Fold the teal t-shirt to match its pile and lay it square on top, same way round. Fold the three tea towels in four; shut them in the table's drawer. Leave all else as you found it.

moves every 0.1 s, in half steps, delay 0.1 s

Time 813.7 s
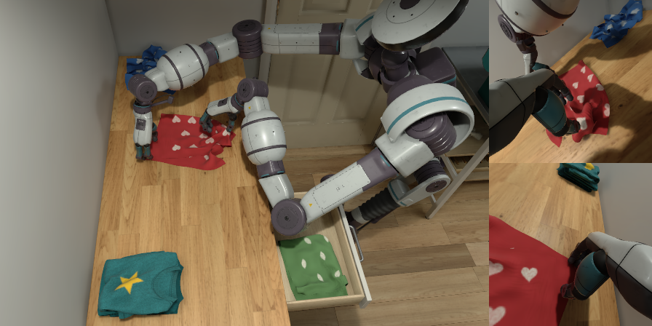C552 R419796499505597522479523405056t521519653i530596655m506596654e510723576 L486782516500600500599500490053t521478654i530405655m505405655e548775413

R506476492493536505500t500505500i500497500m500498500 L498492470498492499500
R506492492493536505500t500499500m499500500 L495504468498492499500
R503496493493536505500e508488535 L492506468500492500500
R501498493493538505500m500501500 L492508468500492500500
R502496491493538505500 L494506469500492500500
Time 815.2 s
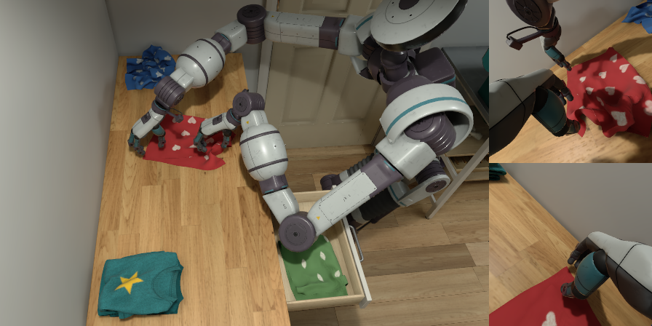C552 R421789493505600502407505464052t521522653i530594655m506595654e514717591 L481783493501600500599499510053t521478654i530405655m505405655e554776401

R502504488500536503500 L497518482500494500500
R500504490500536503500 L498516480499494502500
R499504489500536503500 L498516480499494502500
R499504489500534503500 L497516482500496500500
R501502493500522503500
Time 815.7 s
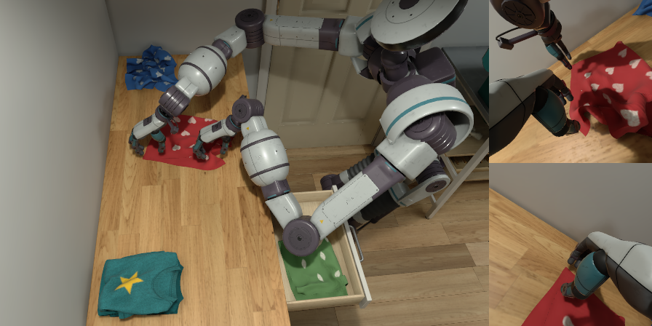C552 R421790490503600500400503495052t521522653i530594655m506595654e512719586 L480787488500600500599500515053t521478654i530405655m505405655e557778398

Re497494495 L499504494500498500500
hold
hold
hold
hold
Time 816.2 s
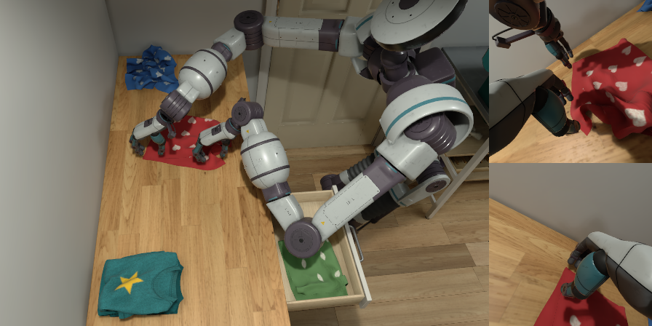C552 R421790489502600500400502505052t521522653i530594655m506595654e511719584 L480789487500600500599500517053t521478654i530405655m505405655e558779397

L500500500
L500498500
hold
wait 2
R501502506500486500500 L502504501500504503500
R502504514500472500500 L503506503499506507500
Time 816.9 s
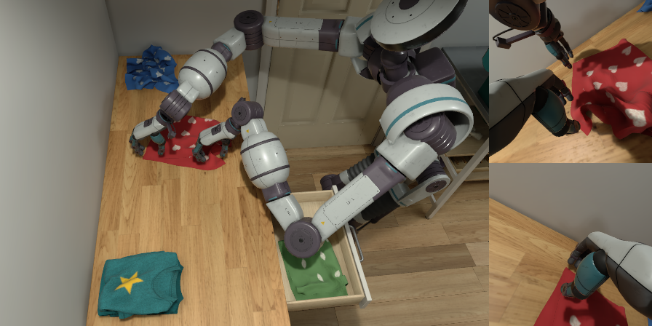C552 R421790489502600500400502505052t521522653i530594655m506595654e511719584 L480788487500600500599500517053t521478654i530405655m505405655e558778397

R502504520499464502500 L503506503500506510500
R502504520499464502500 L503506503498506512500
R502504520499462502500 L503508503500506510500e511498480
R502504517499462502500 L503508500500506510500e511498480
R502504517499464502500 L501506498500506510500
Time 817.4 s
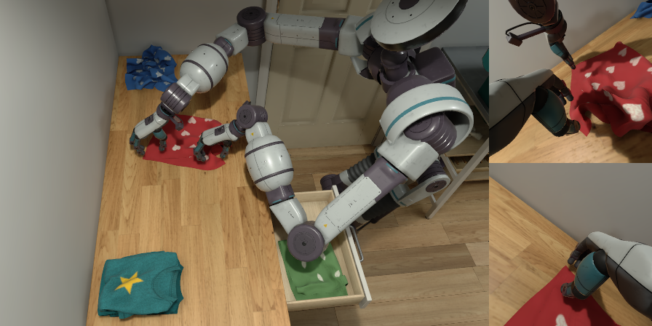C552 R421791493501600501403501476052t521522653i530594655m506595654e515719592 L481790487492600499599508512053t521478654i530405655m505405655e560779394

R503506518498464499500e510494526 L503508500500508510500
R503504518498464499500e510492523 L503508503500508510500
R501502518499464502500e509496520 L503508503500506510500
R501504518499464502500e509500518 L502506501500506510500
R502508517498466499500 L502510501498506509500
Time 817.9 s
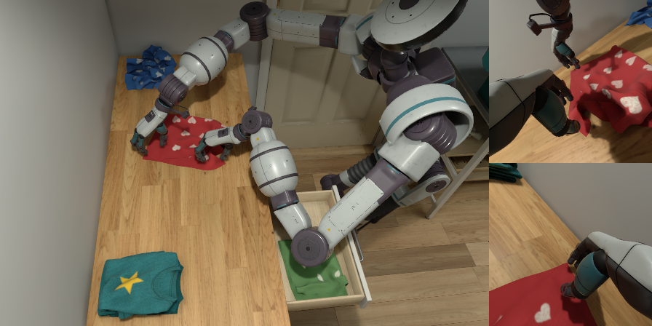C552 R422792497500600500414500449052t521522653i530594655m506595654e517718598 L481791487484599499599516506053t521478654i530405655m505405655e564779390

R501522511498478499500 L500524500
R501536506 L500536500
R500532500 L498530499
R498512499500500500500 L500512500502500501500
hold
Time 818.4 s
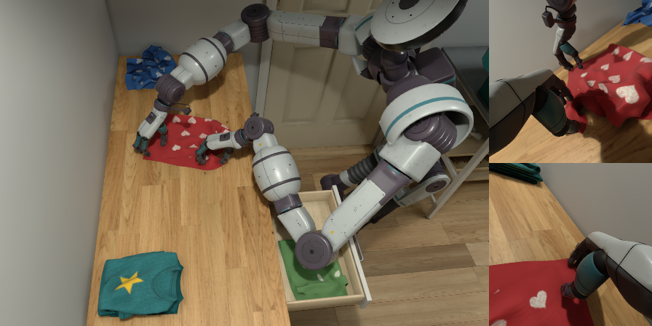C552 R422797500499600500425499433052t521522653i530594655m506595654e518722599 L481797488480598499598520503053t521478654i530405655m505405655e567782388

hold
hold
hold
R500502500 L498502499
R500504500
R502506501 L500504500
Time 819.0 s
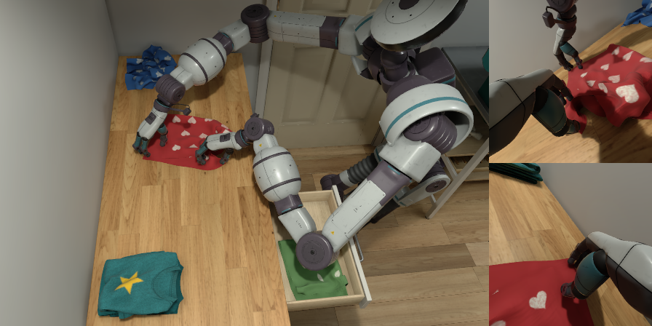C552 R422798500499600500425499433052t521522653i530594655m506595654e518722599 L481797488479598500598521503053t521478654i530405655m505405655e568782388

R500506500 L500504500
R500506500 L499506502
R500506500
hold
R500508500t500499500 L498504499
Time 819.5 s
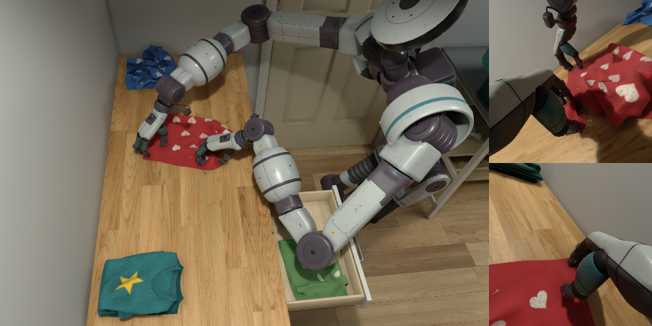C552 R422798500499600500425499433052t521522653i530594655m506595654e518722599 L481798488479598500598521503053t521478654i530405655m505405655e568782388

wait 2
Rt500496500i500504500m500503500 L500506497
R503506503t500491499i500508499m500506500 L501506493500502500500t501500499
R505508504t500486499i500513499m500509500 L502506488
R505508507t500482499i500516499m500511500 L503504484500502500500
R503506505t500480499i500517499m500514500 L503504484500502500500
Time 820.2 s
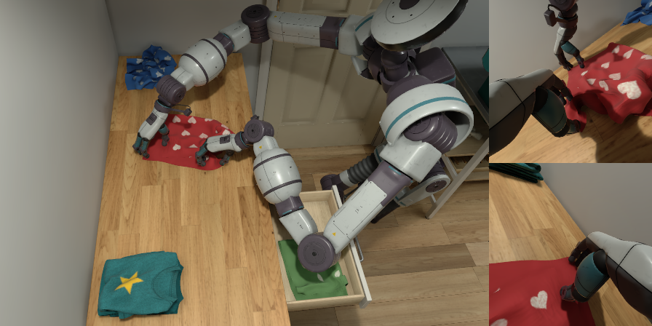C552 R423799500499600500425499433068t521514652i530604654m506601654e519722599 L481798486479598500598521502051t523477653i530405655m505405655e569782387

R503506505t501480499i500515499m500518500 L503504484499502502500
R505506504t501485499i500504501m500517500 L501504486499502502500t498502501
R505506504t501495500i500498501m500513500 L501506486500504500500
R505508504t500506501 L503506484t497503501
R505508504t500513503i500494501m500497501 L501506483
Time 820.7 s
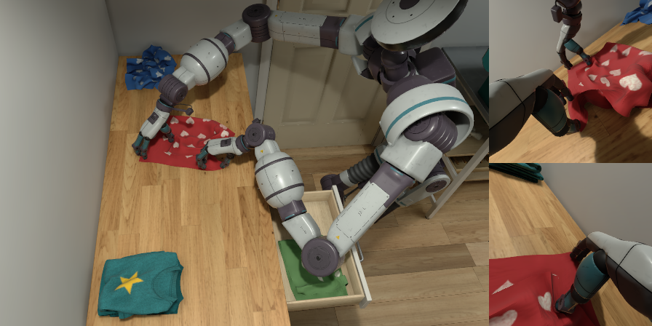C552 R424799501499600500425499433107t522491652i530618654m506620654e519722601 L482798483479598500598521500051t523476653i530405655m505405655e571781383

R505506504t500523502i500488501m500490500 L503506484499502502500
R505508504t501532501i500481501m500485500 L503508484t496504500
R505510504m500488500 L503508484497504500500t496504500
R503510503t501517499i500490499m500491500 L503508484498504499500t496505500
R503510503t501509498i500493498m500489500 L501506483t496505500
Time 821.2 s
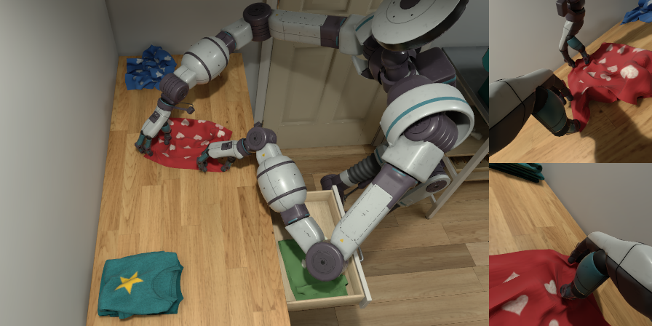C552 R425798502499600500425500433061t522521654i530598655m506607654e520722602 L483798479479598500598521498051t522477653i530405655m505405655e573780379

R503510503t500504499i500494499m500489500 L501506483500502500500t496505501
R503508503t500502499m500492500 L501508486t496505501
Rm500495500 L501508493499502502500
Ri500499500m500496500 Lt496505500
Rt500499500 Lt496506500
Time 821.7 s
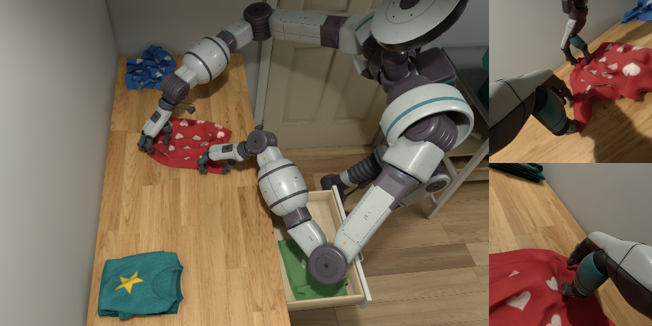C552 R426798503499600500425499433047t522526652i530591654m506595654e521722603 L483798477479598501598521497051t521477654i530405655m505405655e575779376

hold
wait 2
R499506502504500495500t500498500
R496504499509500489500t500498501i500501501
R495502496514500483500i500502500m500501500
R495504496518500481500t500499501 Lt498506499
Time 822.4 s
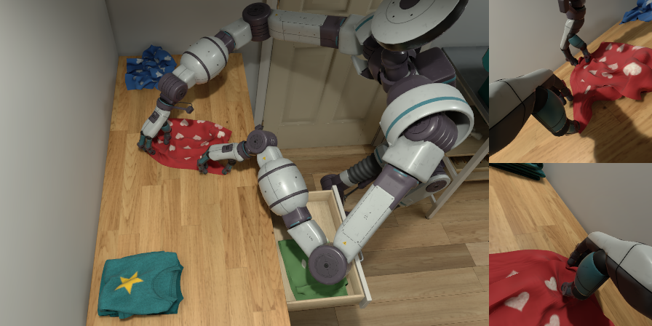C552 R426798503502600502426503433047t521524653i530591654m506592654e519721601 L483798477479598501598521497052t521478654i530405655m505405655e575779376

R495504496518500481500t500499500i500503500
R495506496518500481500
R494506495513504484500m500501501 L498506499
R493510492508510491500i501503501
R494510488505514497500 Lt498505501
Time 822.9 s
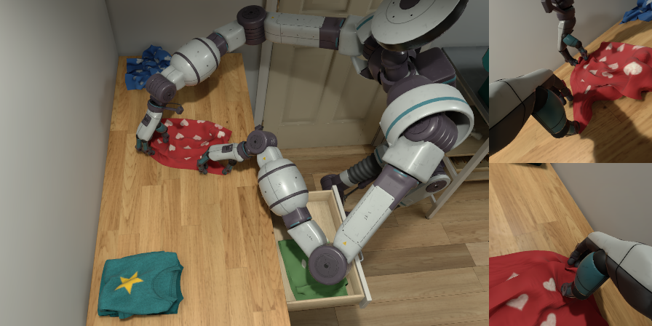C552 R425797502517597514426522436048t521523653i530591654m506593654e514718591 L483798477479598501598521497053t521479652i530405655m505405655e575779376

R493510487504514498500i501505501
R493510487501514498500i500506501
R491512485501514498500i500507501 Lt499504501
R493512484501514498500m500502501
R493510484501516498500i500508501 L498508499
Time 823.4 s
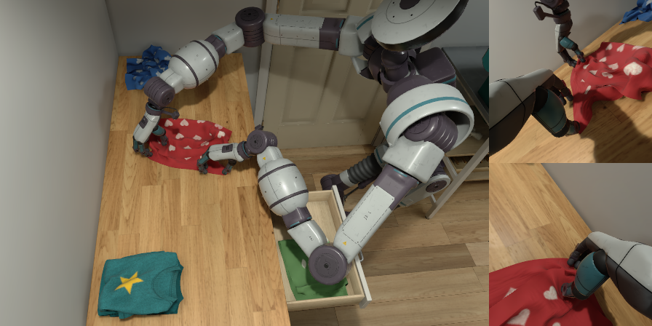C552 R423797498520597513419524446048t521523653i530590654m506592654e512718587 L483798477479598501598521497053t521479653i530405655m505405655e575779376

R493512487501516498500m499503501
R493512487501514498500i500509501
R491512485503514500500
R493512484501516498500
R494512488501512498500i501509501 Lt499504501
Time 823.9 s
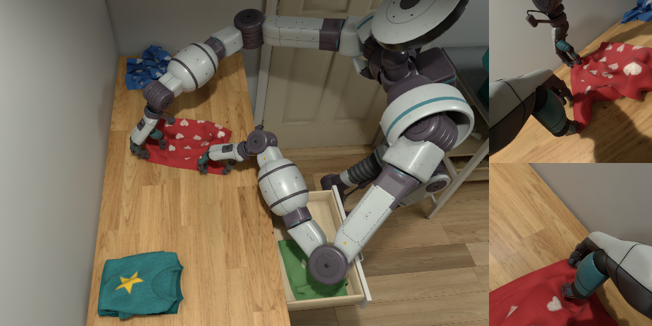C552 R421797495521597510413523457049t521523653i529592654m505593655e511718583 L483798477479598501598521496053t521479653i530405655m505405655e575779376

R497510495
Lt500504500
Ri501509501m500502500
hold
Ri501509501m501502500
Ri501509501m501499500
Rt500499500i501510501m500499500
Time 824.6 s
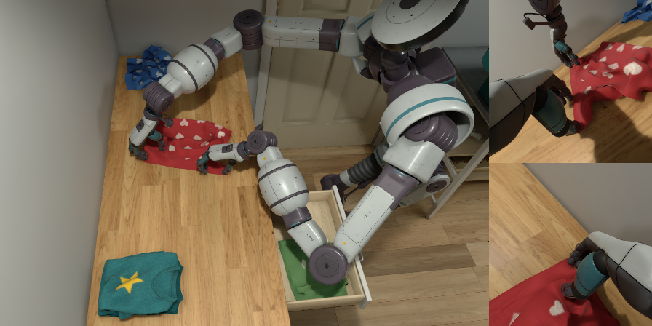C552 R421797494521597509411523461051t521523653i530593655m506596655e510717581 L483798476479598501598521496053t521479653i530405655m505405655e575779376

R498500499i501510501 L498496499
R498484499 L498482499
R500480497500508503500 L496478502500502497500t500502500
R502486494499520507500i500498500 L498486506499504494500t500498500
R508498493500526510500i499493499 L498498509499504492500t501497500
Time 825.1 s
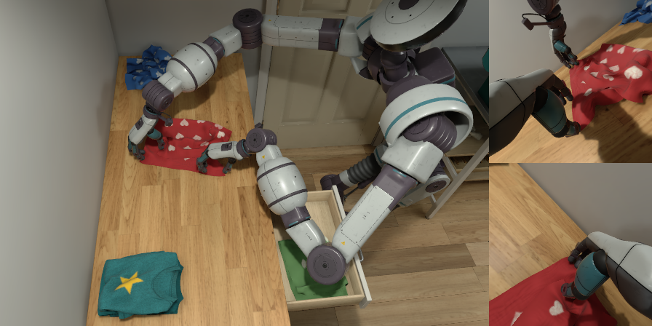C552 R421794493521598509409522464056t521522653i531603656m506595655e510716582 L483795476481598501598519496056t521482653i530405655m505405655e574778376

R506502492500528510500i499492499 L498502509499506492500
R508502491498528512500e499492504 L494502508500506490500t500498500
R506504489498528512500 L495502506500506490500
R508504491500528513500 L495502506499506492500
R508502491501528511500 L497502507499506492500
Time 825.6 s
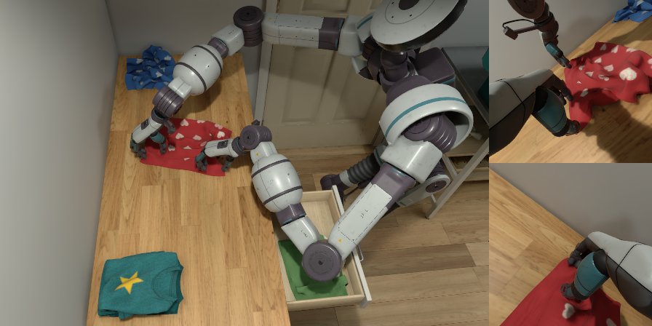C552 R422794491513599503402514485052t521522653i530595655m506595655e511715584 L482796478488599501599512491053t521479653i530405655m505405655e570777378

R509502489500528510500 L497502507499506489500
R506504489498528512500 L497502507499506489500
R508506491498528512500 L495500506499506492500
R506504492501528511500e497504485 L497502507499504492500
R506512492501520508500e495504483 L496512505501502493500
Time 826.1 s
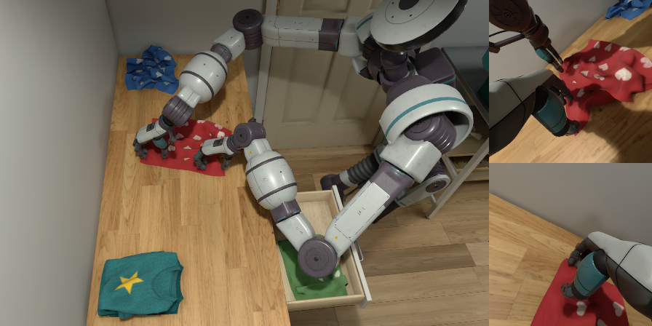C552 R424795488503600500401503513052t521522653i530594655m506595655e510717582 L482796480497600500599503485053t521479653i530405655m505405655e566775379

R502526494 L499524502e501500498
R501528498 L500524500i500501500
R499512502
L500502500
R502502501
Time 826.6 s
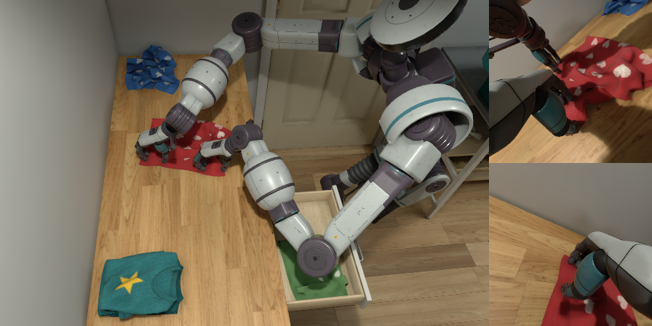C552 R424798488500600500402500519052t521522653i530594655m506594655e510719579 L482799481499600500599501485053t521479653i530406655m505405655e566775380

hold
hold
L500502500
R500504500 L500504500
R500506500 L500506500
L500508500
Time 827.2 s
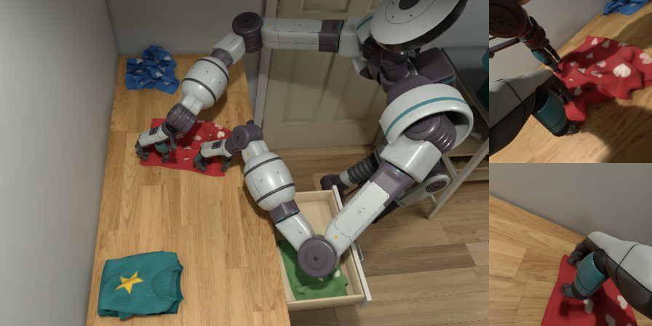C552 R424799488500600500402500519052t521522653i530594655m506594654e510719579 L482800481499600500599501485052t521479653i530406655m505405655e566775380

R500506500m501500500 L500508500
R500508500
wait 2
Lm501501500
Lt501500500
hold
Rt501500501m499500500
hold
R498510499t500502500i500497500m500498500 Lt500498500i500503500m500503500
Rt500505500i500495500m500495500 Lt500495500i500506500m499505500
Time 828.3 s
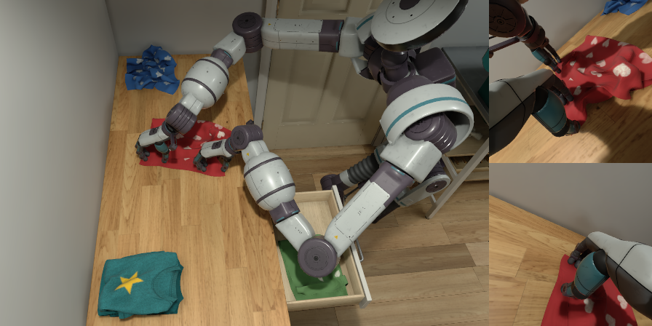C552 R424799488500600500402500519051t521522654i530594655m506594654e510719579 L482800481500600500599501485052t521478653i530406655m506406654e566775380

R500508500i500495500
Rt501505500i500494500m500495500 Lt500495500i500506500m500505500
Rt501505500i500494500m500495500 Lt500496500i500506500m500505500
Rt501505500i500494500m500495500 Lt500495500i500506500m500505500
Rt500506500i500494500m500495500 Li500506500m500505500
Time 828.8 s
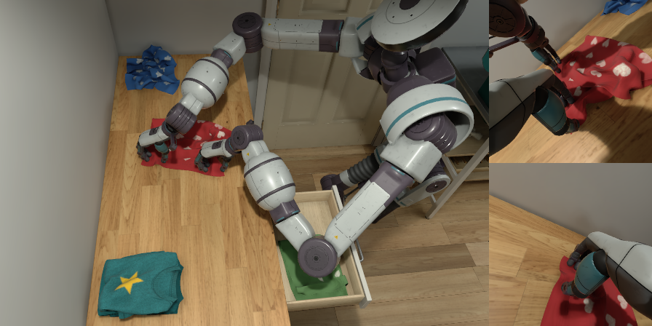C552 R424798487500600500402500519041t521526654i530587655m506587654e510719579 L482800481499600500599501485040t521474653i530416655m506413655e566775380

Rt500506499i500494499m500495500 Lt501495500i500506500m500505500
Rt500507499i500494499m500495500 L497508500t501494500i500506500m500505500
Rt501507499i500495500m500495500 Lt501494500i500507500m500505500
Rt501501500m500495500 Lt500493500i500507500m500505500
Ri500496500m500495500 Lt500493500i500508499m500506500
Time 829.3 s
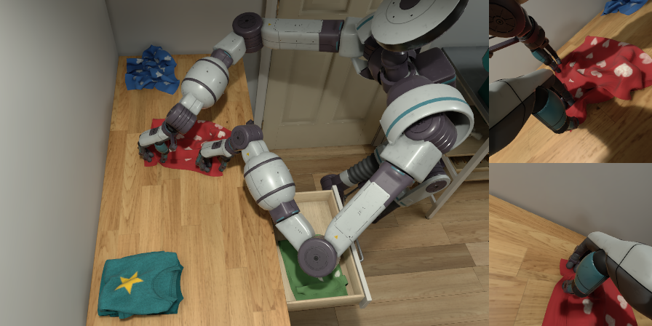C552 R424799487501600500402501519029t521529653i530579654m506579654e510719579 L482800481499600500599501485027t521469654i530423656m506420655e566775380

Ri500495500m500495500 Lt500494500i500509499m500506500
R499510502i500495500m500495500 Lt500494500i500504499m500506500
Ri500495500m500495500 Lt500493499m500502499
R499508502i500495500m500495500 L503508500t500493500
Ri500494500m500495500 Lt500493499
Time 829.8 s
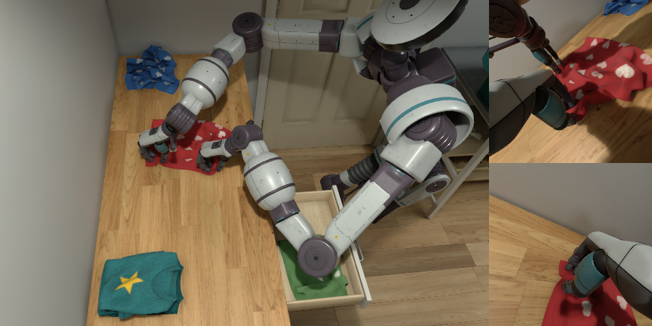C552 R424799487500600500402500519024t521527654i530572655m506571655e510719579 L481800481499600500599501485015t521461654i530427656m506424655e566775380

Ri500494500m500495500
Ri500494500m500495500 Lt501493499
Ri500493499m500495499
Ri500493499m500494500 Lt501494500
Rt501515498i500493498m500497499 Lt501493499
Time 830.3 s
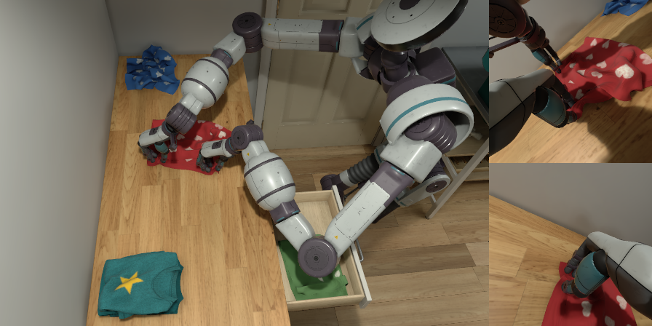C552 R424799488500600500402500519016t521527654i530564655m506564654e510719579 L482800481499600501599501485011t521456654i530426656m506423655e566775380

Rt502529493i499487494m501494496 Lt500494500
R497508500t504541487i499480490m501491494 Lt500494499
Rt504535487i499483491m501491495 L500508500t500495500
Rt504532488 Lt500494499
Rt504533488i499482491m500491496 Lt501490496i499509497m500504498
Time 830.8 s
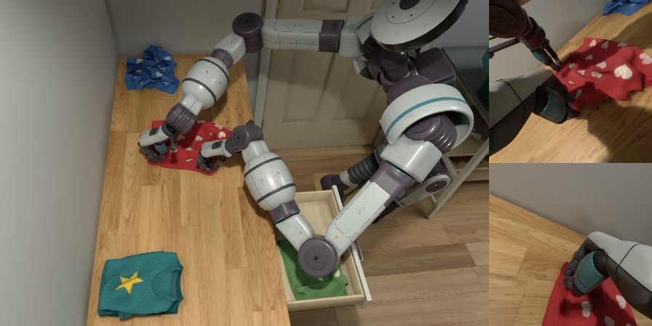C552 R424799487501600500402501519000t521539652i529557652m507560652e510719579 L482800481499600501599501485004t521449654i530427655m506423655e566775380

R497508500i499481491m500490496 Lt502478491i499518494m501509497
Rt504534487m501489495 Lt504468484i499525489m501512495
Rt504534487 L501508498t504468484i499525489m501511495
Rt504533487
Lm500507497
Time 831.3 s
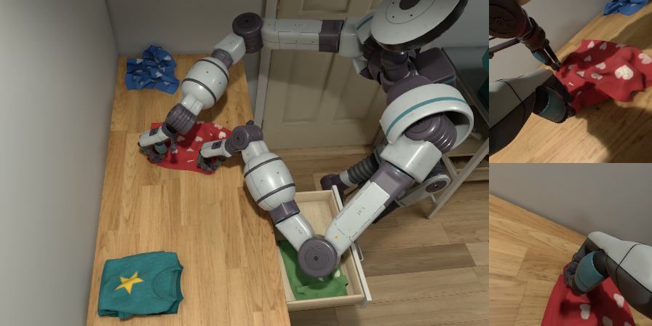C552 R424799487500600500402501519000t521542652i529553652m509556652e510719579 L481800481499600501599502485000t521445652i530428655m506429652e566775380

Rm498493496 L501510498
L501510498498500499500
hold
R496508502 L500508497
hold
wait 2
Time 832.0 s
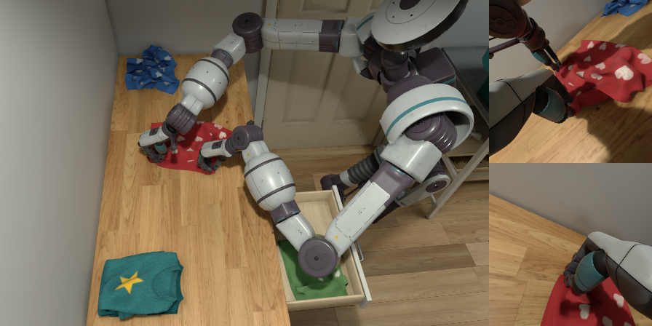C552 R424799487501600500402501519000t521542652i529554652m507556652e510719579 L481800481498600501599502484000t520445652i528428655m506429652e567775380

L501510498
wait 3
L501508498
hold
hold
L500510497
hold
hold
R496490502 L501490498
R496470502 L501470498
R497452500 L500454500
R499446502e496470505 L503450500
R499446502 L503448500
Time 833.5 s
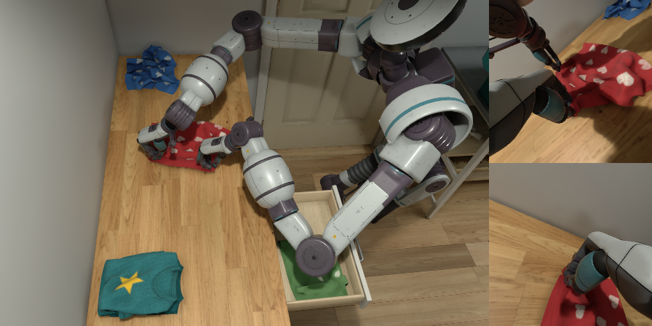C552 R424793488501600500402501519000t521542652i529554652m507556652e510717580 L481794481499600500599501484000t520445652i528428655m506429653e565774380

R497450500 L503452500
R497468500 L503472500
hold
hold
hold
R497498500
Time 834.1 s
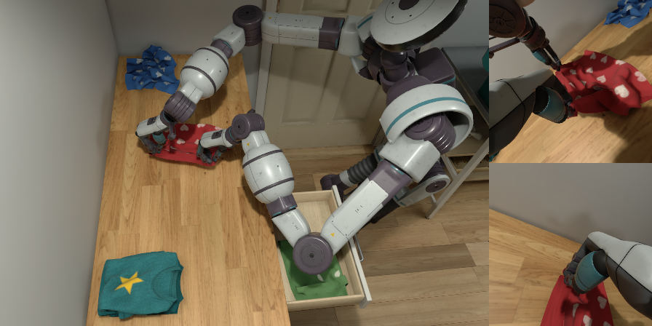C552 R424785487500600500402500519000t521542652i529554652m507556652e510713581 L482786481499600500599501484000t520445652i528428655m506429653e562771381

hold
R497492500 L502494501
R500476497 L501476498e490484497
R502458494500498503500 L501458498
R505446491501496506500 L503448497500498503500
R506446492501494506500e499472507 L503450497
R503446493e499468504 L500450497
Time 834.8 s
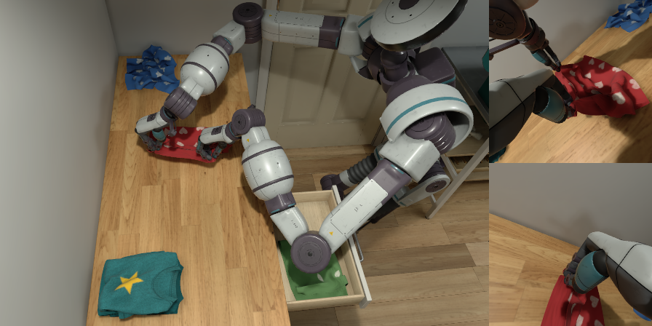C552 R425779486499600500402499517000t521542652i529554652m507556652e510710582 L482780480498600500599502485000t520445652i528428655m506430652e559768380

R505448491500496503500 L500448497499498502500
R504444488500494503500 L503444497500498503500
R503438487501492506500 L504438495499498504500
R504436485501490506500e501468506 L505436494501498506500
R505436484501490506500e500466503 L505436494501496506500
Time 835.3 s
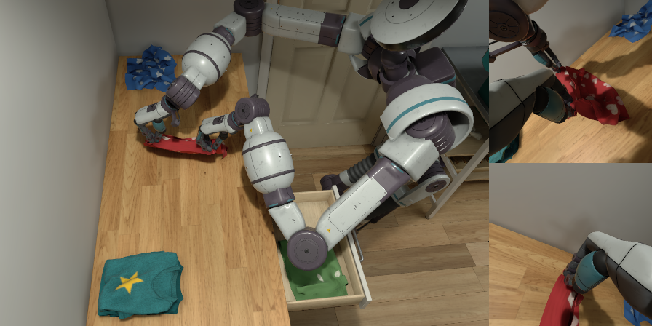C552 R426764484495600500401495512000t521542652i529554652m507556652e510703583 L482766479495600500599505486000t520445652i528428655m506430652e555763381

R504436485500490503500e502466504 L506438492
R504434485499492504500e500470500 L505434494500498503500
R503436487499492504500e500472500 L505438494499498504500
R504438485501492506500e502472501 L505438494501496506500
R503436487501490506500e502472501 L505436494501496506500
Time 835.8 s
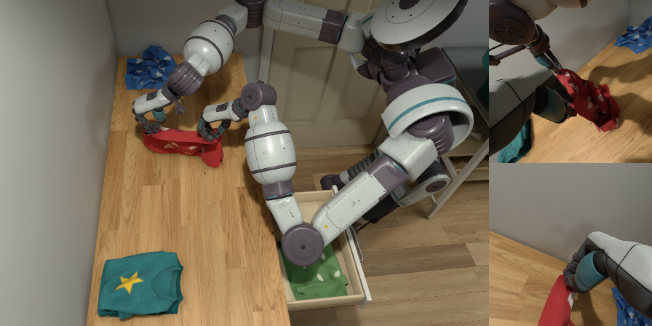C552 R427748480491600500401491504000t521542652i529554652m507556652e510695584 L483749478491600501599509489000t520445652i528428655m506430652e549756381

R504446488500492503500e501474498 L504444495e479468501
R502468494 L503468497
R500488497500498500500
L500502500
hold
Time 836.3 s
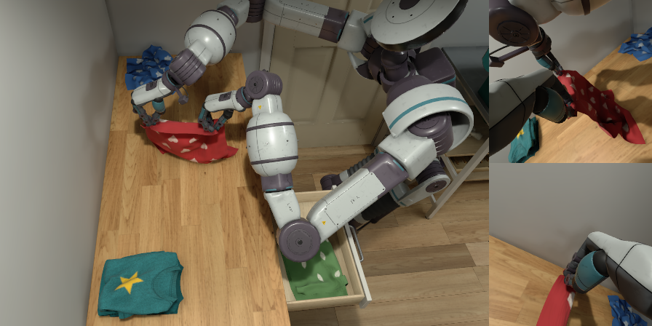C552 R428737478488599500401488499000t521542652i529554652m507556652e510690584 L484738477488599501599512491000t520445652i528428655m506430652e546751381

hold
hold
hold
hold
R500500500
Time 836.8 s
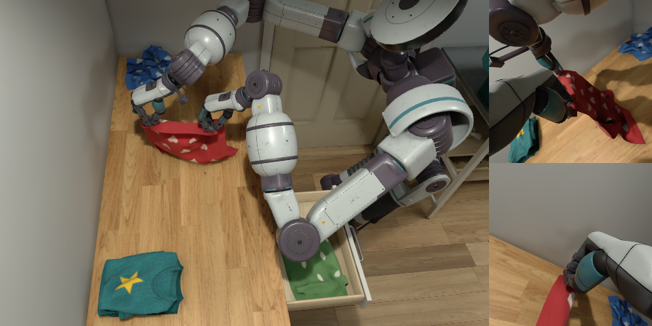C552 R428737478488599500401488499000t521542652i529554652m507556652e510690584 L484738477489599501599511491000t520445652i528428655m506430652e546751382

hold
hold
hold
hold
hold
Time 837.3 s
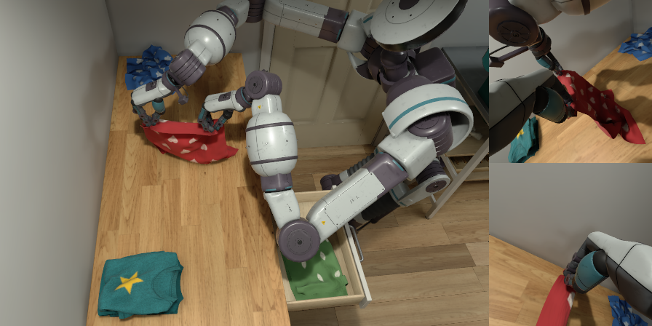C552 R428737478488599500401488499000t521542652i529554652m507556652e510690584 L484739477489599501599511491000t520445652i528428655m506430652e546751382

hold
hold
hold
hold
hold
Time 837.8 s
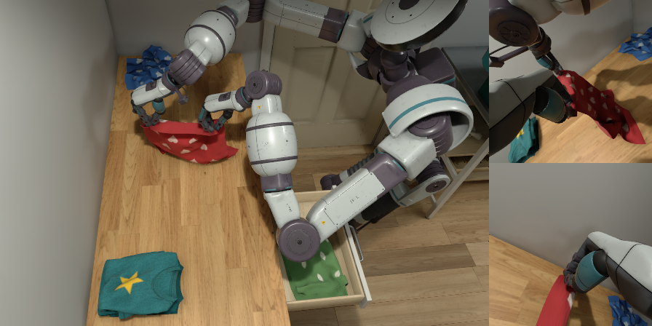C552 R428737478488599500401488499000t521542652i529554652m507556652e510690584 L484739477489599501599511491000t520445652i528428655m506430652e546751382

hold
hold
hold
hold
hold
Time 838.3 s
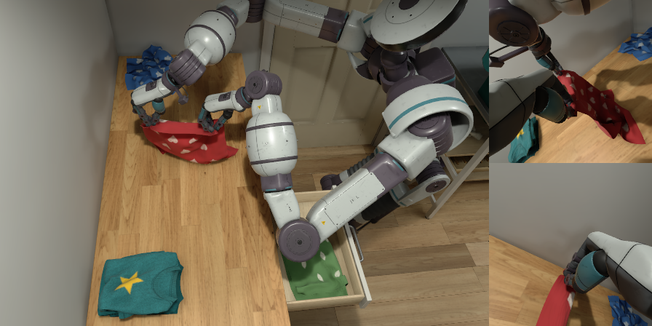C552 R428737478488599500401488499000t521542652i529554652m507556652e510690584 L484739477489599501599511491000t520445652i528428655m506430652e546751382

hold
R503478487500498503500 L502478491500500503500
R506456477501494506500 L505454481501500506500e497460472
R508440468499492507500 L507440475502500507500e498438458
R509442469501494506500 L509442473502502507500e499444463
R508442471501494506500 L509444476501502506500e499452469
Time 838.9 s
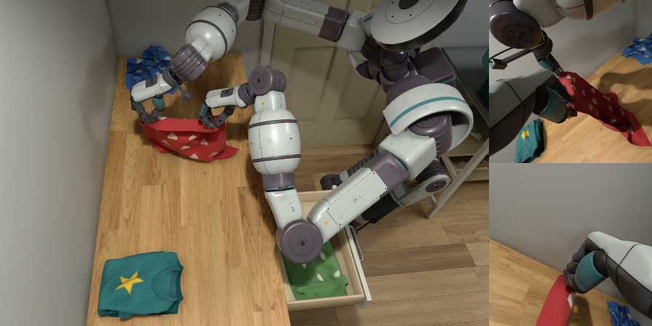C552 R429728473485599499401485495000t521542652i529555652m507556652e510687582 L484730473485599501598515491000t520445652i528428655m506430652e545744377

R506444474498494506500 L506444479501502506500e502440463
R505442471498492506500 L505442478501502506500e503440464
R508446471501492506500 L508442478501502506500e504458473
R508442471501494506500 L507444475502502507500e504470485
R505440471498494506500 L507442475e503472487
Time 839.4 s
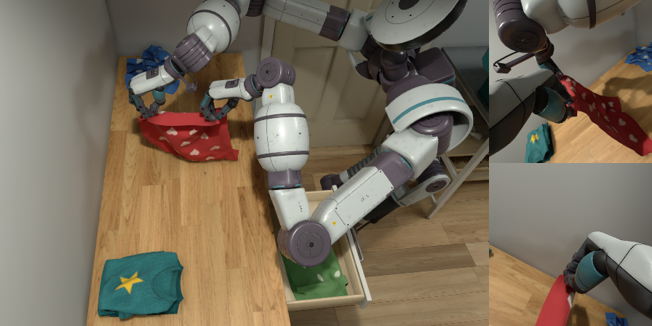C552 R430714466480598498403480489000t521542652i529555652m507557652e509680578 L486715467480598502597520489000t520445652i528428655m506430652e546731369

R507444469498494506500 L506444477502500504500e503472484
R505444471499492507500 L505444478501500506500e507454475
R507444469501494506500 L507444475501500506500e514440463
R507444469499494504500 L509442473501500506500e515446466
R508444465499494504500 L508444471501500506500
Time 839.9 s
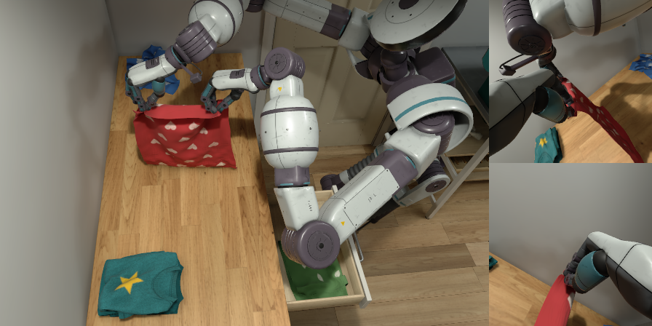C552 R432699458475597496404475485000t521543652i529555652m507557652e510673573 L487701461475597503596525489000t520445652i528428655m506430652e547721363

R505444465498496506500 L507444472
R505444465498496506500e503470474 L505444471502498504500
R506444467499494504500 L505444471501498506500
R506444467501494506500 L507444472501500506500
R506444467499496507500 L509442473501500506500e518452478
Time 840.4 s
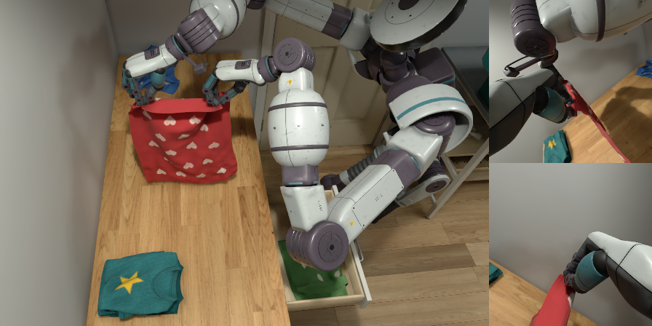C552 R433685449472596494406471480000t521543652i529555652m507557652e510666567 L489687454470595503595530490000t520445652i528428655m506430652e550712359

R508444465498496506500 L507446472e528438469
R504446470499496504500 L507446472501498506500e525448472
R505466478499496504500 L505466481
R501488493
hold
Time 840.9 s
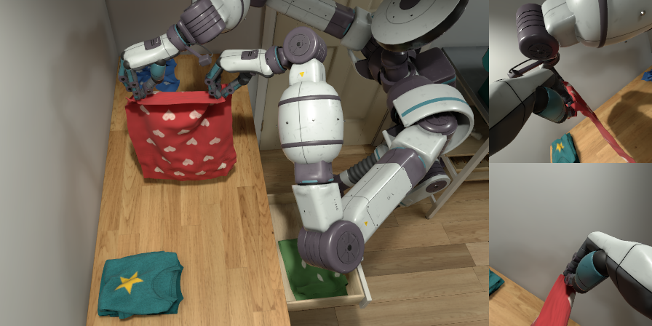C552 R435673442468594492408467477000t521543652i529554652m507557652e511661560 L490675448467594504594533490000t520445652i528428655m506430652e554702353

hold
hold
hold
hold
hold
